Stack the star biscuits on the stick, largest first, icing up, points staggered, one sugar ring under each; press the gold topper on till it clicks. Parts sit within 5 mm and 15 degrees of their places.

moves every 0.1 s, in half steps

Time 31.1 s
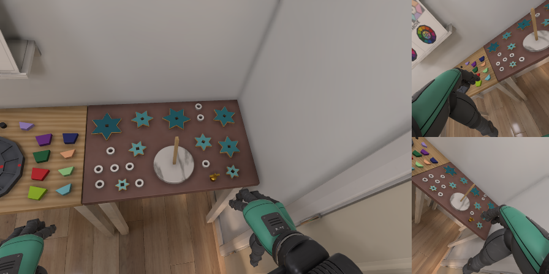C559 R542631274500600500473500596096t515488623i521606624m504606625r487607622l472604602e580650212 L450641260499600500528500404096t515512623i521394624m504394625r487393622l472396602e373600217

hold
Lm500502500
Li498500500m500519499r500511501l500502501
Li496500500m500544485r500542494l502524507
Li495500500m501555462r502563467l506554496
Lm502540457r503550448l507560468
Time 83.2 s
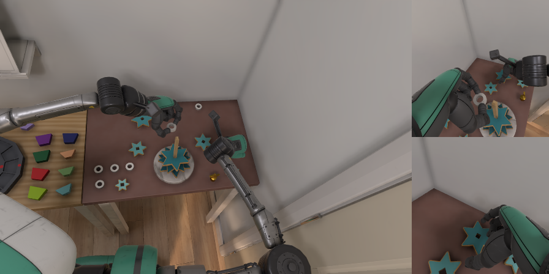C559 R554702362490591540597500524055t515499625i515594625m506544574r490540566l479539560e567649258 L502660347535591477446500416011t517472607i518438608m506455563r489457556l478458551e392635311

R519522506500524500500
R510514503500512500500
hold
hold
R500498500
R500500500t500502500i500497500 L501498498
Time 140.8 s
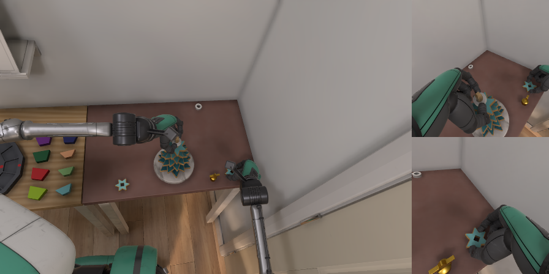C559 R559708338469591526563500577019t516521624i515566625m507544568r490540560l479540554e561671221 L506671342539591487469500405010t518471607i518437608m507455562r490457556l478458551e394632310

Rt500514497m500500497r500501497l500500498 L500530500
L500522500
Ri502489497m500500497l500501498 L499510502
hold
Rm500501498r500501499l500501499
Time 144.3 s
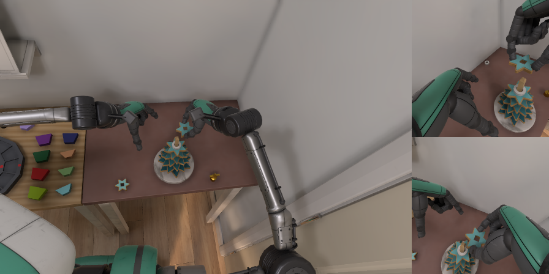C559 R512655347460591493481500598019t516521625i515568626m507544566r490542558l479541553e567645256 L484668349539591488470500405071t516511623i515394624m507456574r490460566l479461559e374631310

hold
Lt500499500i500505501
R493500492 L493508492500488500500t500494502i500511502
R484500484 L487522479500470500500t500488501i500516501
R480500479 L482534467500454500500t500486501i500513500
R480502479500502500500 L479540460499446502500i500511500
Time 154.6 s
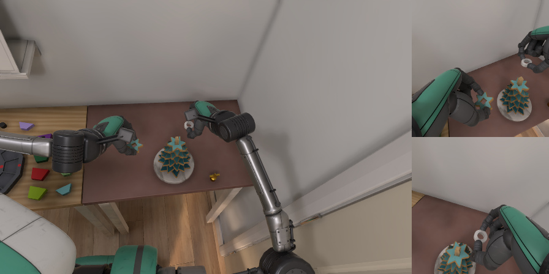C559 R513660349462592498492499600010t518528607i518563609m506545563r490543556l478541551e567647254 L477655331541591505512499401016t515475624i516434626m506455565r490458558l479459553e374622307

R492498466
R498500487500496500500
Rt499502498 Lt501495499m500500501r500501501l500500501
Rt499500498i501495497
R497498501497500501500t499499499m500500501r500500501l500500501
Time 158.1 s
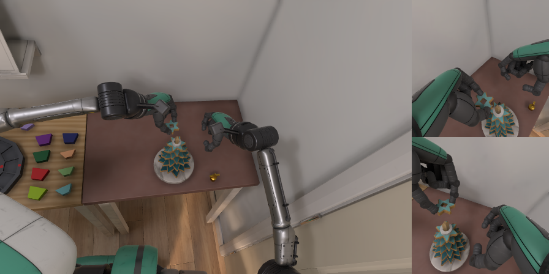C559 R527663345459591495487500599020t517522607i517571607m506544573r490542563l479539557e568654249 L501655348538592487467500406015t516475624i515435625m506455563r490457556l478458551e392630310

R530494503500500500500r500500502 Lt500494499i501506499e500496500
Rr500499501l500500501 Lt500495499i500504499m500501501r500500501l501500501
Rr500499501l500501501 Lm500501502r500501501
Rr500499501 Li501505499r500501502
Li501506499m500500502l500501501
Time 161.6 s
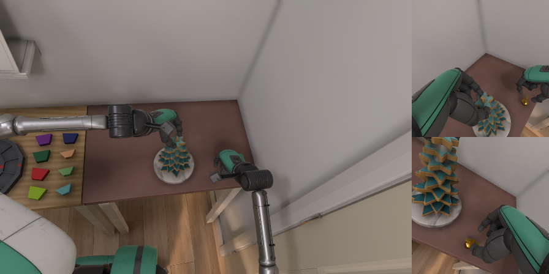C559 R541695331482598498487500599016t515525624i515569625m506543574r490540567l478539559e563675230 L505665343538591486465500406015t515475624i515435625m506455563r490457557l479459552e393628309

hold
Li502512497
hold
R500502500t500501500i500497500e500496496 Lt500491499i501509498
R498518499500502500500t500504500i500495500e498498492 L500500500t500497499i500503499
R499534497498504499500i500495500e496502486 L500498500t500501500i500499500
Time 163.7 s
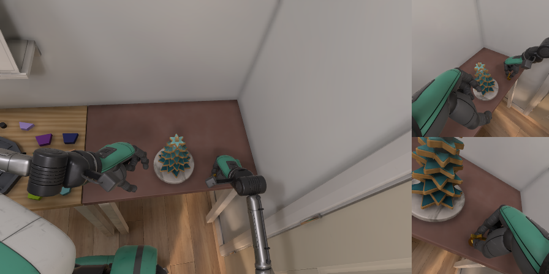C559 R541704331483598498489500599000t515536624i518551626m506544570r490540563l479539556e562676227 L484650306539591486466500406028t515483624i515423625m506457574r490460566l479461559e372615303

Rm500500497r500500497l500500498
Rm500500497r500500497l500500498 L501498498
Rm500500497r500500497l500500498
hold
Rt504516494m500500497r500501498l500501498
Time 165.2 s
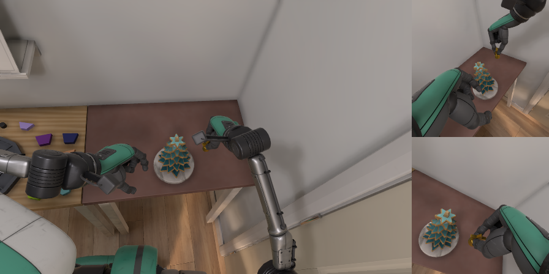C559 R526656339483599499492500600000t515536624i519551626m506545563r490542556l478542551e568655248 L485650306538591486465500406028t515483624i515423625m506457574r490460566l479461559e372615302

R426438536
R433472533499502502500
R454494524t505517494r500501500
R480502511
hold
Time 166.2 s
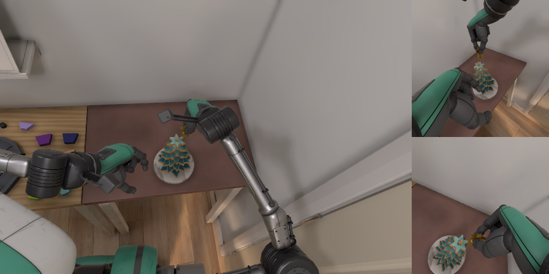C559 R511651344484599502499498600000t516536624i519551626m506545563r490543556l478542551e566641257 L484650306538591486465500406028t515483624i515423625m506457574r490460566l479461559e372615302

R469504487506516494500
R474506490505512496500
R483506493501508498500
R493506496500504500500
R498510499500502500500
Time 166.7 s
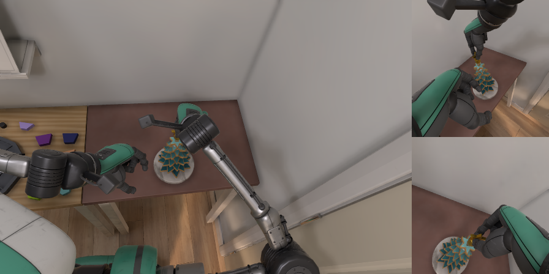C559 R507652342487599506507495600000t516536624i519551626m506545563r490543556l478542551e566639258 L484650306538591486465500406028t515483624i515423625m506457574r490460566l479461559e372615302

R500516500t505517494
R501520498
R501518498
R500514500
R500508500
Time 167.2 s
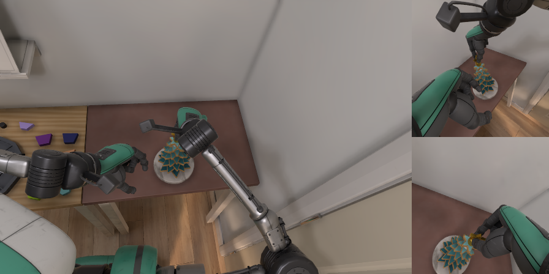C559 R507656342487599506507495600000t517536624i519551626m506545563r490543556l478542551e566641257 L484650306538591486465500406028t515483624i515423625m506457574r490460566l479461559e372615302

hold
hold
R500514500
R500522500
R500526500
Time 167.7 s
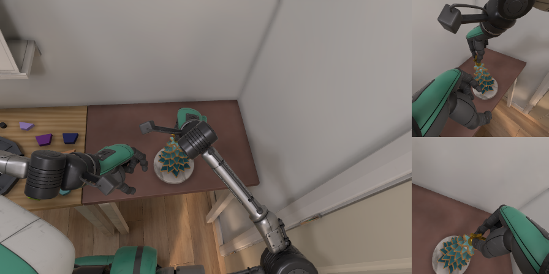C559 R507657342487599507508494600000t517536624i519552626m506545563r490543556l478542551e566642257 L484650305538591486465500406028t515483624i515423625m506457574r490460566l479461559e372615302

R500528500t500516494i501483492
R500528500
hold
R500528500t500514495i501485493
Rt500509497i500491496m500499501l501499501
R500526500t499507498i499493497m500499503r500499502l501499502
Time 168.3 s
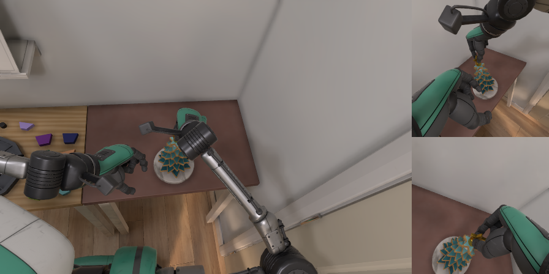C559 R507657342487599508508493599000t516535624i518552625m506545564r490543556l478542551e566642256 L484650305538591486465500406028t515483624i515423625m506457574r490460566l479461559e372615302

R500516500m500499504r500499503l501499503
R503506499
R504498500m500500502r500499502l500499502
R503494499
R501492498t501508498i502491497
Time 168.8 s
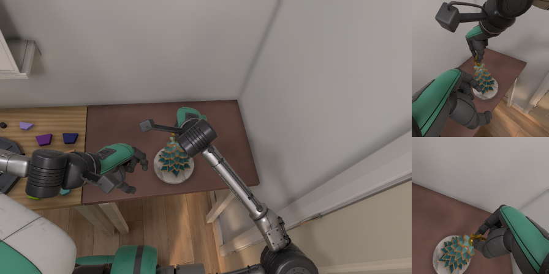C559 R507656342487599506507495600000t515536624i516552625m506544567r490541560l478540554e566641257 L484650306538591486465500406028t515483624i515423625m506457574r490460566l479461559e372615302

Rt501509498i502490497
Rt501510497i502488496m500500499
Rt501512496i502487495r500501499l500501499
Rt500510497i501489496
R500500500496500500500t500503499i500497499r500500499l501500500
R500502500491500499500t500499500i500501500m500500501r500499501l500499501e499494511
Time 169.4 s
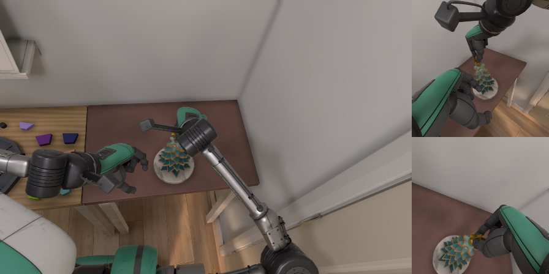C559 R507656342487599505507496600000t515536624i516552626m506544567r490542559l478541554e566640257 L484650306538591486465500406028t515483624i515423625m506457574r490460566l479461559e372615302

R500502500493500500500t500499500i500502500
Rt500498500i500502500
Rt500497500i500502500
R500498500t500495500i499507500m500500501r500500501
R500496500t500490500i499513500m500499504r500500502l501500502
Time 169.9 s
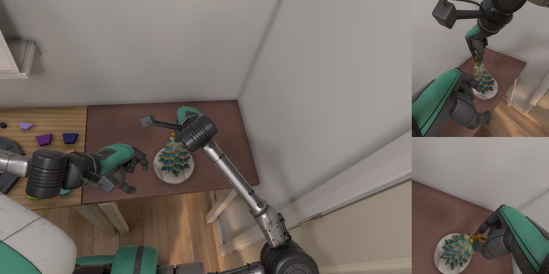C559 R507656342487599502507499600003t515532624i517556626m506544568r490541560l478540555e566640259 L484650306538591486465500406028t515483624i515423625m506457574r490460566l479461559e372615302

R500496500t500486500i499517500
R500496500t500486500i499516500m500499503r500500502
R500494500t500492500m500500502r500500502l500500502
R498492499t500497500m500500503r500500502
R501488498r500500502l500500502
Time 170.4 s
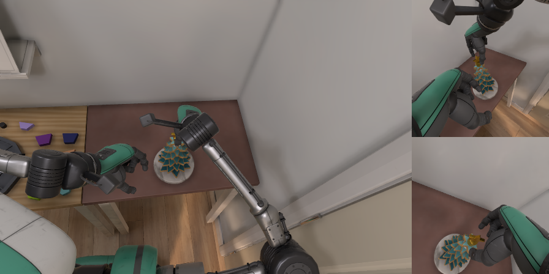C559 R507655342487599502507499600028t515516624i515576626m506543572r490541563l479540557e565639259 L484650306538591486465500406028t515483624i515423625m506457574r490460566l479461559e372615302

R518480497r500500502
R541474493
R566480473500500507500r500499501l500499501
R582488450502500517500
R586494430500500523500
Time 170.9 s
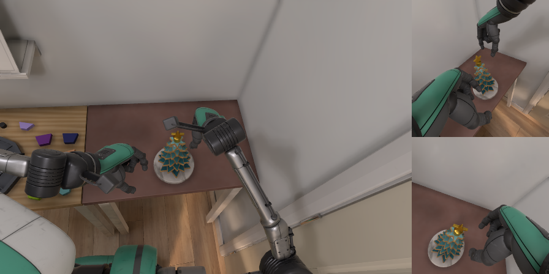C559 R517651338483599502507499600028t515516624i515577626m506543574r490540566l478539559e568649252 L484650306538591485465500406028t515483624i515423625m506457574r490460566l479461559e372615302

R583498419502500524500e498598432
R575502416502500524500e488592440
R567502423499500522500
R552500442500498516500
R536500461499498509500
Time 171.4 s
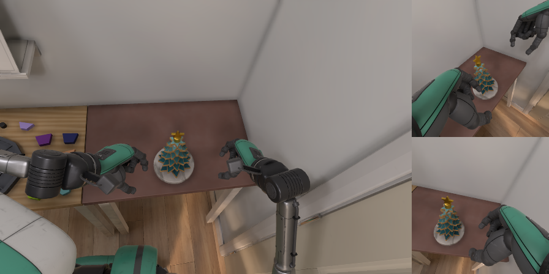C559 R536650318462592504508499600028t515516624i515577626m506543574r490540566l478539560e565671238 L484650306538591486465500406028t515483624i515423625m506457574r490460566l479461559e372615302

R519500479
hold
hold
hold
hold
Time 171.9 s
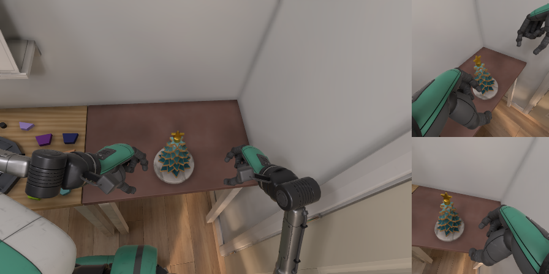C559 R540651314460591504507499600028t515516624i515577626m506543574r490540566l478539560e564673237 L484650306538591486465500406028t515483624i515423625m506457574r490460566l479461559e372615302

hold
hold
hold
hold
hold
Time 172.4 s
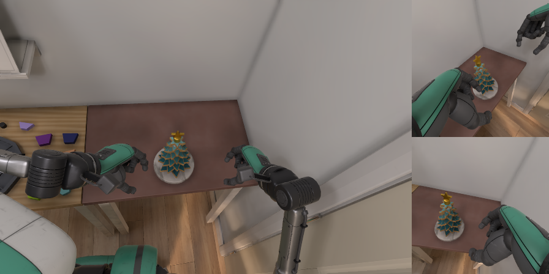C559 R540651314460591504507499600028t515516624i515577626m506543574r490540566l478539560e564673237 L484650306538591486465500406028t515483624i515423625m506457574r490460566l479461559e372615302

hold
hold
hold
hold
hold
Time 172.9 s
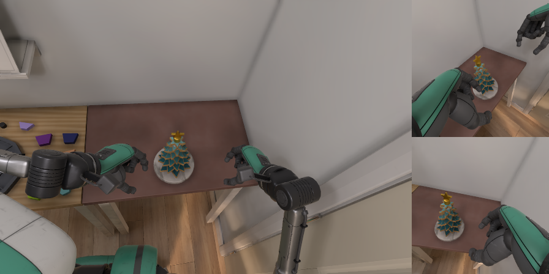C559 R540651314460591504507499600028t515516624i515577626m506543574r490540566l478539560e564673237 L484650306538591486465500406028t515483624i515423625m506457574r490460566l479461559e372615302

done
